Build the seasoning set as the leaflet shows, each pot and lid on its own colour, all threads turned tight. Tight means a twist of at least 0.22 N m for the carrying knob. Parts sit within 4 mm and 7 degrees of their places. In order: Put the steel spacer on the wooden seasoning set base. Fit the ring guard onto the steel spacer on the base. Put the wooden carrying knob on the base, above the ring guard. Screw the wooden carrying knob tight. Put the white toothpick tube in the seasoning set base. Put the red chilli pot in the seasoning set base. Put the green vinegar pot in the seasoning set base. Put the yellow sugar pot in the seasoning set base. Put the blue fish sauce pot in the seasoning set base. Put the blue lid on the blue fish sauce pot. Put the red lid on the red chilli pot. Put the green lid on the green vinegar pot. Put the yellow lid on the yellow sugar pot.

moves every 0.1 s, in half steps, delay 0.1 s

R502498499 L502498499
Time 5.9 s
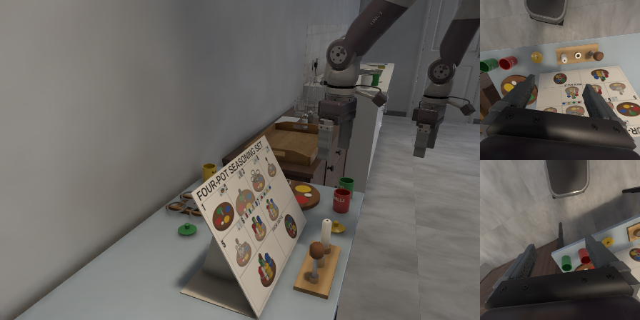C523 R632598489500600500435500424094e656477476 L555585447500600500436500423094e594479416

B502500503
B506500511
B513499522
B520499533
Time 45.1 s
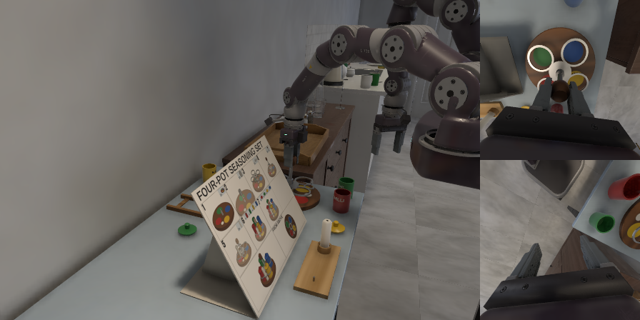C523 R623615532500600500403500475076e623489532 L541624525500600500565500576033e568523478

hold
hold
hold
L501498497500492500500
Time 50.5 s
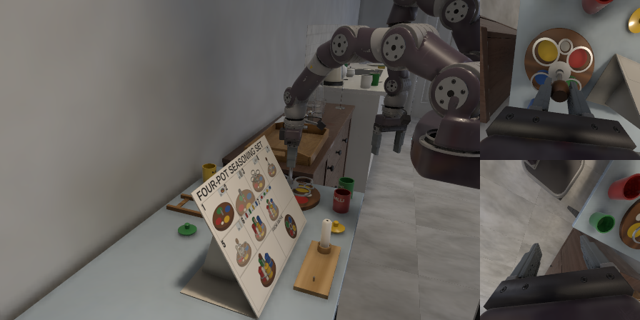C523 R623615532500600500403500475076e623489532 L542624525500600500466500406033e568523478

L499498503500610500500
L499498503500610500500
L499498503502610499500
L499498503502612499500
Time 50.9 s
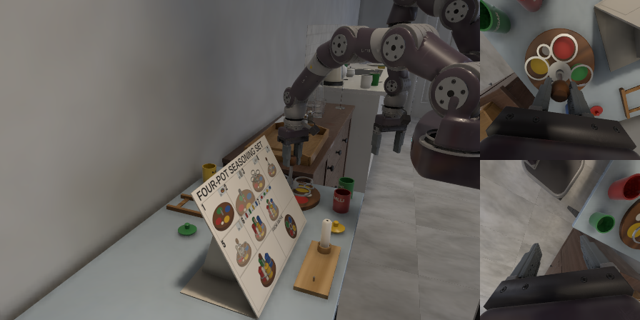C523 R623615532500600500403500475076e623489532 L541624525500600500408500461033e568524478

L501498502502612499500
L501498502502610499500
L501498502500610500500
L501498502500612500500
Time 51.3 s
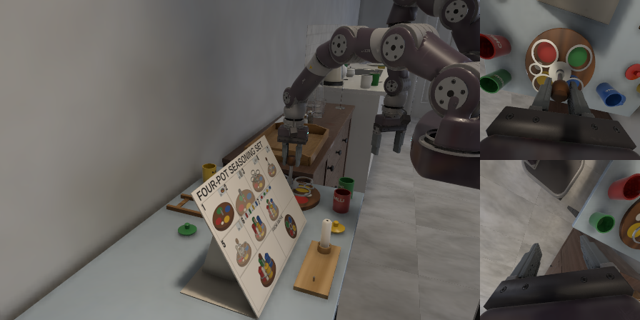C523 R623615532500600500403500475076e623489532 L541625525500600500409500542033e568524478

L501498502502610499500
L501496502502610499500
L503496501502610499500
Re502500499 L503496501502612499500e498496505
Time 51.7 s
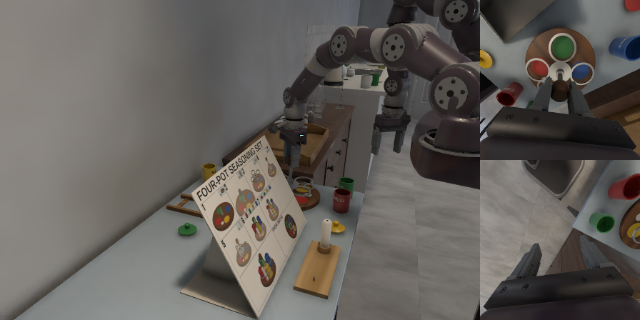C523 R623615532500600500403500475076e623489532 L541625525500600500469500595033e568524478

L503496501500612500500
L503496501500610500500
L503496501502602499510
L503496501502566499500
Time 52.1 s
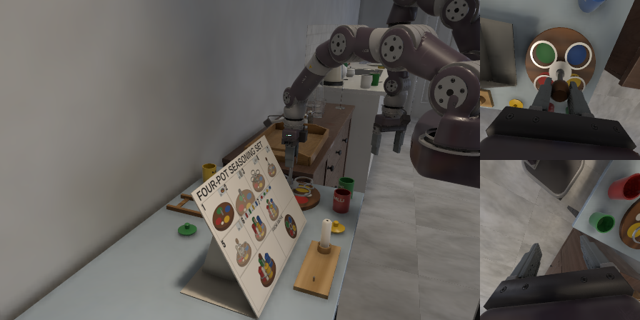C523 R623615532500600500403500475076e623489531 L541625525500600500540500592033e568523479

hold
hold
L498498496500492500500
L498498496500454500500
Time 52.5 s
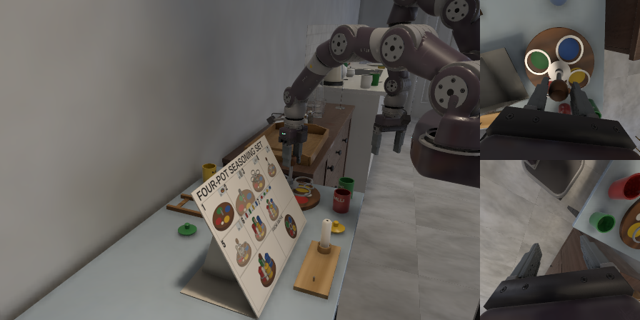C523 R623615532500600500403500475076e623489531 L542624526500600500572500569043e568523479

L501498497500412500500
L501498497500392500500
L501498497499390503500
L501498497499390503500
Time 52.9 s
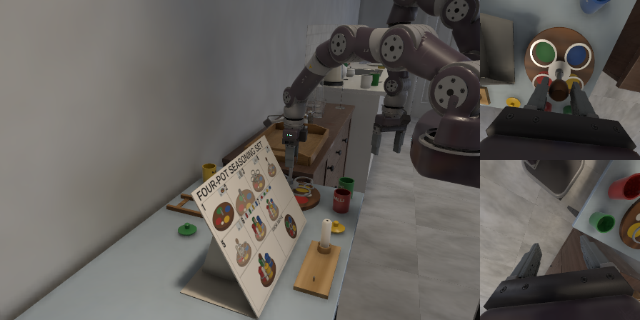C523 R623615532500600500403500475076e623489531 L541624526500600500526500597043e567523478

L501498497500388500500
L501498497500388500500
L501500497500390500500
L501500497500390500500
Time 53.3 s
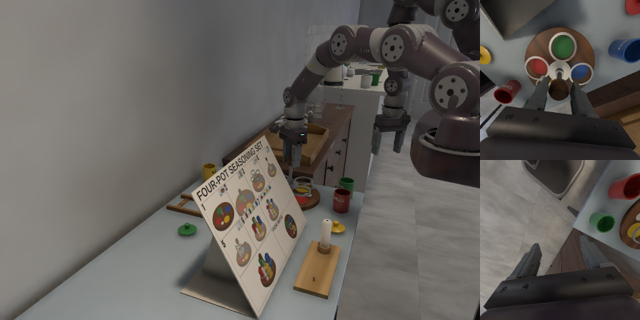C523 R623615532500600500403500475076e623489531 L541624526500600500446500584043e568523478

L501498497500390500500
L501496497500390500500
L501498497500390500500
L501498497498388501500
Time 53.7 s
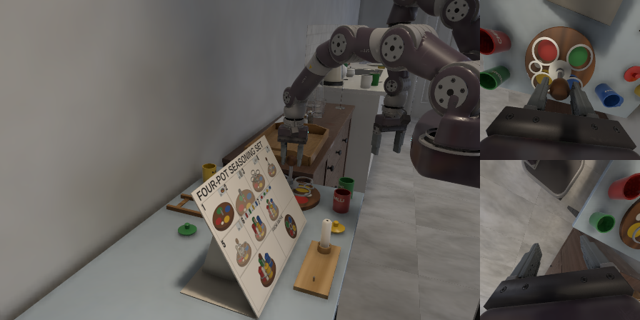C523 R623615532500600500403500475076e623489531 L541624526500600500402500518043e568523478

L501498497498388501500
L501498497501390502500
L500498496501390502500
L501498497500390500500
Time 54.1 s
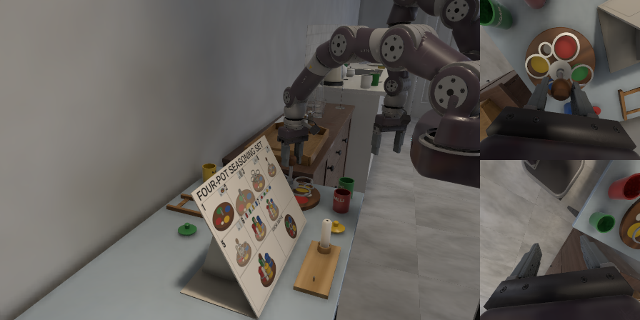C523 R623615532500600500403500475076e623489531 L541624526500600500420500440043e568523478

L501498497500390500500
L501498497500388500500
L501498497501388502500
L501498497501390502500
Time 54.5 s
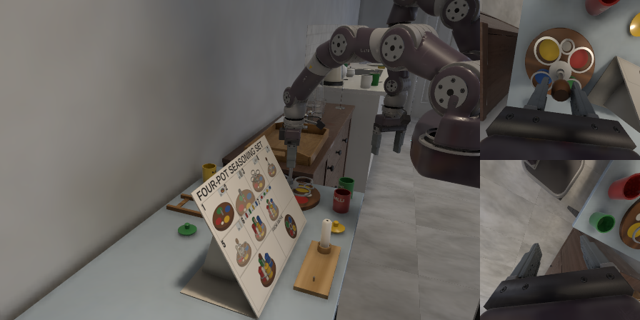C523 R623615532500600500403500475076e623489531 L541624526500600500491500400043e568523478

L501498497500390500500
L501498497500390500500
L499498498501390502500
L501498497501390502500
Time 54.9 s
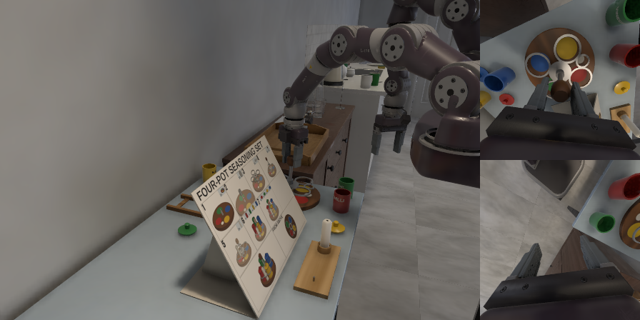C523 R623615532500600500403500475076e623489531 L541624526500600500567500426043e568523478

L501498497500388500500
L501498497500388500500
L501498497500398500500
L501498497500436500500
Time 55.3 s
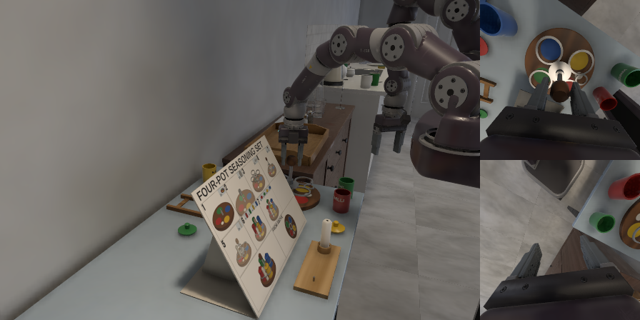C523 R623615532500600500403500475076e623489531 L541624526500600500600500500043e568523478

L501498497500476500500
hold
L501498497501500502488
hold
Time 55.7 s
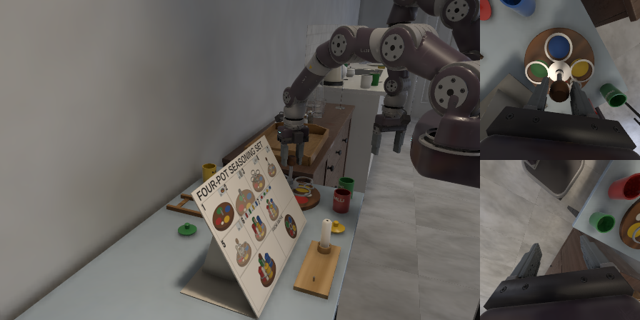C523 R623615532500600500403500475076e623489531 L541624526500600500596500528043e568523478

L501498497500502500500
hold
hold
hold
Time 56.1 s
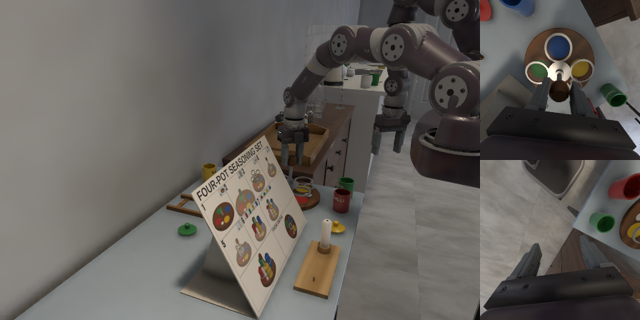C523 R623615532500600500403500475076e623489531 L541624526500600500596500528033e568523478

hold
L501498497500500500497
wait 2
L501498497500546500500
L501498497500592500500
L501498497500608500500
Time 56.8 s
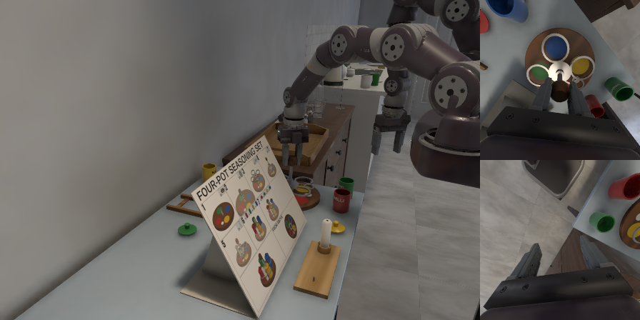C523 R623615532500600500403500475076e623489531 L541624526500600500600500505033e568523478

L501498497500610500500
L501498497500612500500
L499498498501612497500
L499498498499610498500
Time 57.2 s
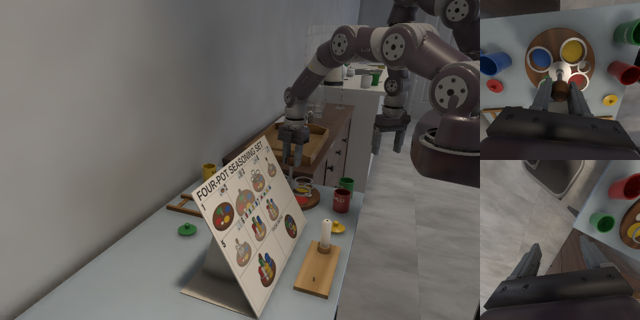C523 R623615532500600500403500475076e623489531 L542624526499600500578500438033e568523478

L497498499500610500500
L497498499502612499500
L497498499502612499500
L497498499500610500500
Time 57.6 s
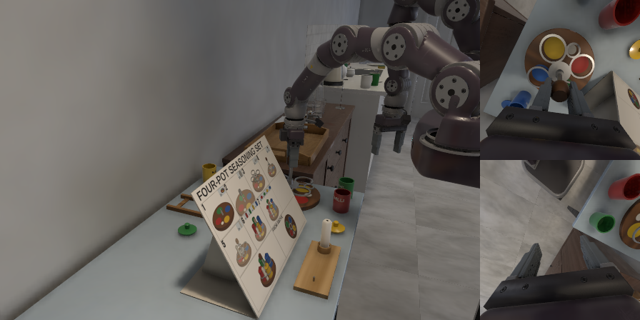C523 R623615532500600500403500475076e623489531 L542624525500600500496500400033e568523478

L496498502500610500500
L496498502500610500500
L497498504502612499500
L499498503502612499500
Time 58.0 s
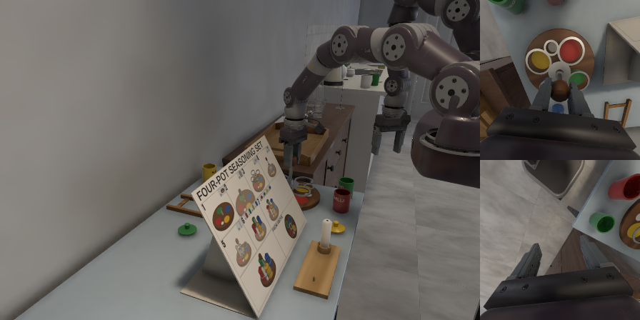C523 R623615532500600500403500475076e623489531 L542624525500600500424500435033e568523478

L499498503502610499500
L500498500502610499500
L500498500502612499500
L500498500502612499500
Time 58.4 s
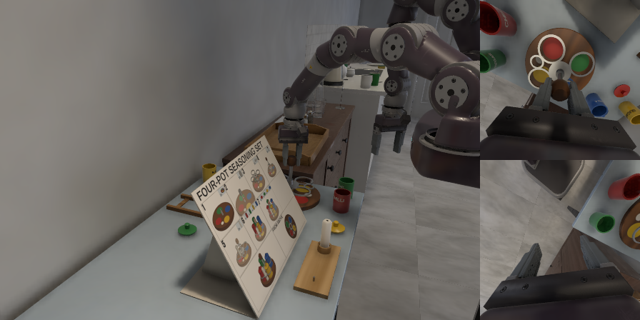C523 R623615532500600500403500475076e623489531 L541624525500600500401500512033e568524478

L500498500502610499500
L500498500502610499500
L500498500502612499500
L500498500502612499500
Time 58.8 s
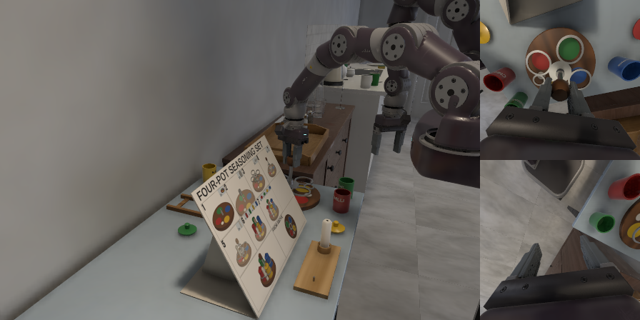C523 R623615532500600500403500475076e623489531 L541625525500600500442500581033e568524478

L500498500500610500500
L500498500500610500500
L500496500502612499500
L500496500502612499500
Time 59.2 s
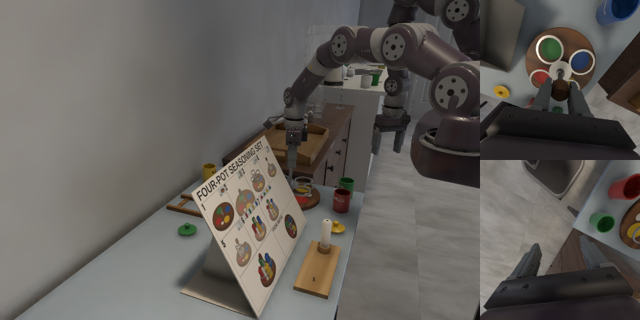C523 R623615532500600500403500475076e623489531 L541625525500600500521500598033e568524478

L500496500502604499510
L500496500502564499500
L500498500500522500500
hold
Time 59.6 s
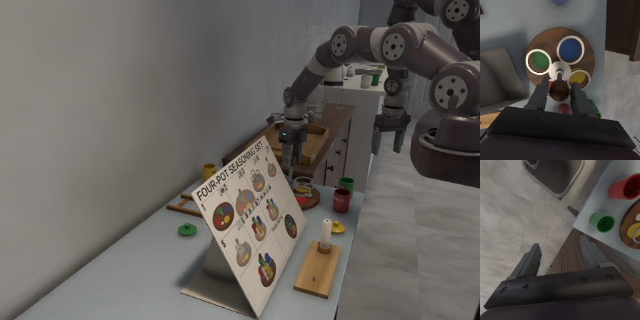C523 R623615532500600500403500475076e623489531 L541624526500600500572500569043e568523478

L501498497500492500500
L501496497500454500500
L501498497500412500500
L501498497501392502500
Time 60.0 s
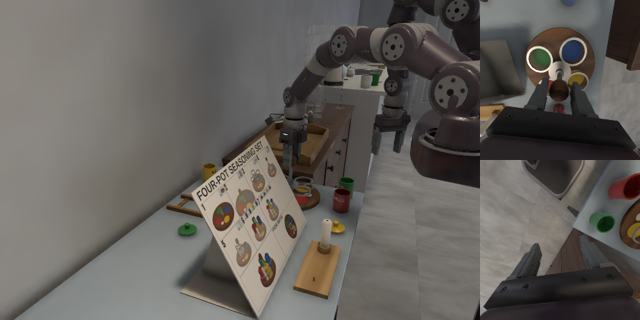C523 R623615532500600500403500475076e623489531 L541624526500600500555500584043e568524478

L501498497501390502500
L501498497500390500500
L501498497500388500500
L501498497500390500500
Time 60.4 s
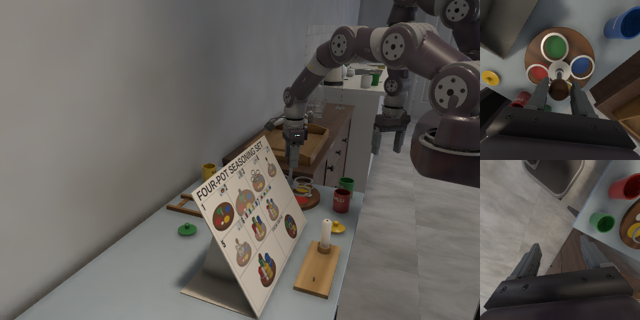C523 R623615532500600500403500475076e623489531 L541624526500600500486500599043e568523478

L501498497500390500500
L501498497500390500500
L501498497498388501500
L501498497498388501500
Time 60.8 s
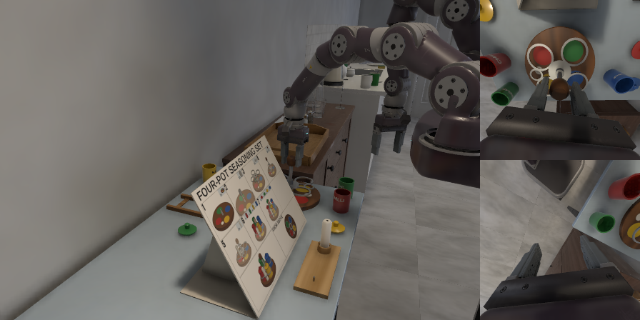C523 R623615532500600500403500475076e623489531 L541624526500600500412500548043e568523478

L501498497500390500500
L501498497501390502500
L501498497501388502500
L501498497500390500500
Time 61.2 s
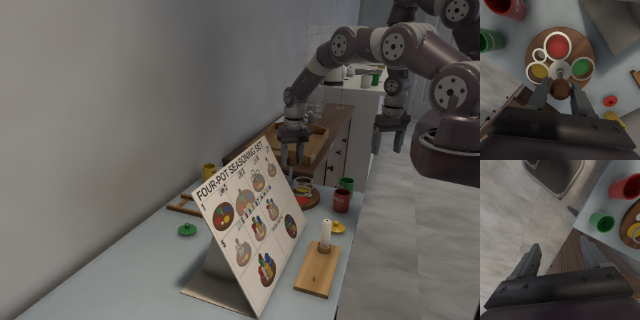C523 R623615532500600500403500475076e623489531 L541624526500600500406500467043e568524478

L501498497500390500500
L501498497500390500500
L501498497500390500500
L500498496500390500500
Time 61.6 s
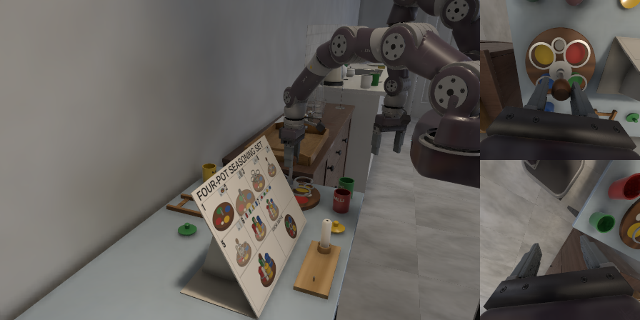C523 R623615532500600500403500475076e623489531 L541624526500600500451500413043e568524478

Re502500499 L500498496501388502500e497494504
L501498497501388502500
L501498497500390500500
L501498497500390500500
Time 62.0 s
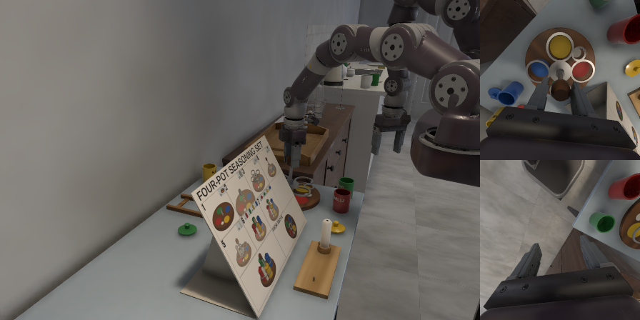C523 R623615532500600500403500475076e623489531 L541624526500600500541500409043e568523479

L501498497500390500500
L501498497501390502500
L501498497501388502500
L501498497500388500500
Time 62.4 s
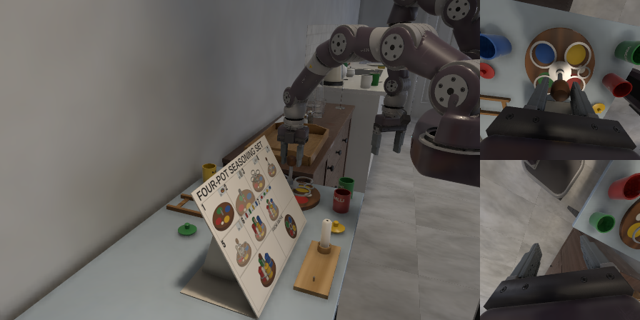C523 R623615532500600500403500475076e623489531 L541624526500600500595500468043e568523478

L501498497500398500500
L499498498500436500500
L501498497500476500500
L501498497
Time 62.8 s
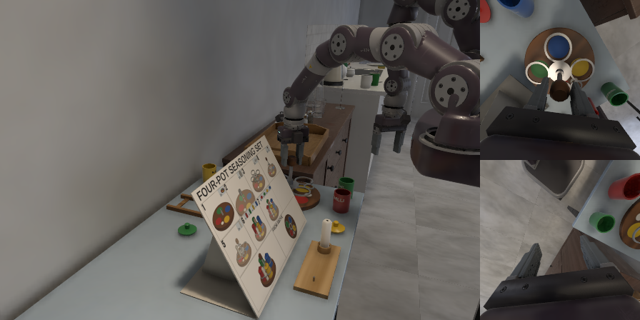C523 R623615532500600500403500475076e623489531 L541624526500600500596500527043e567523478

L501498497501502502488
hold
L501498497500500500500
hold
L501498497500500500497
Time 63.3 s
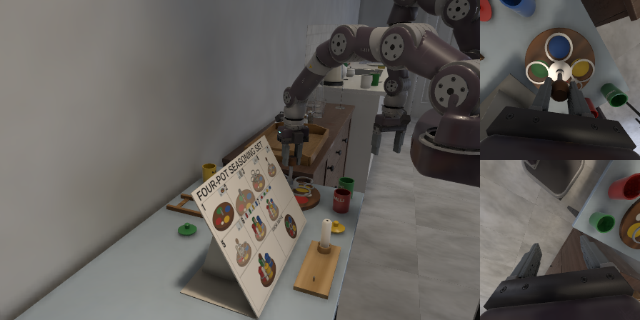C523 R623615532500600500403500475076e623489531 L541624526500600500596500528033e568523478

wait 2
L501498497500546500500
L501498497500592500500
L501498497500610500500
L501498497500612500500
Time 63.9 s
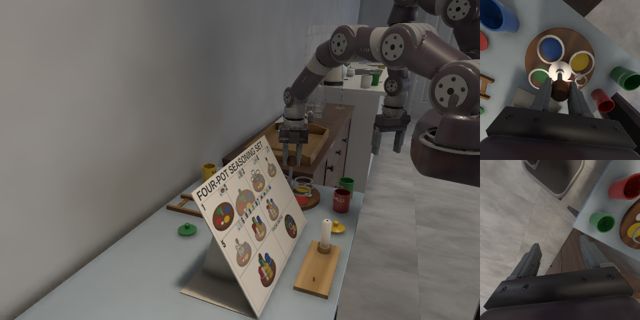C523 R623615532500600500403500475076e623489531 L541624526500600500599500485033e568523478

L499498498499612498500
L499498498499610498500
L499498498502610499500
L499498498502612499500
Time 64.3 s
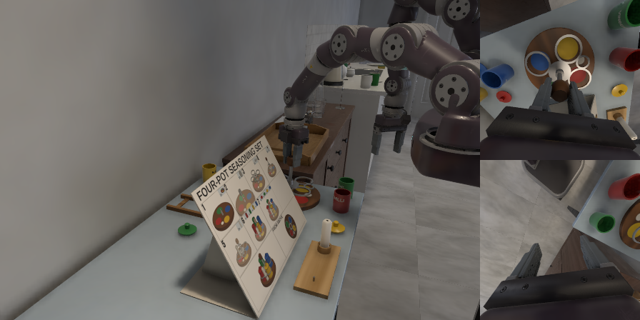C523 R623615532500600500403500475076e623489531 L542624525500600500555500417033e568523479

L497498499500612500500
L497498499500610500500
L498498501500610500500
L498498501500610500500
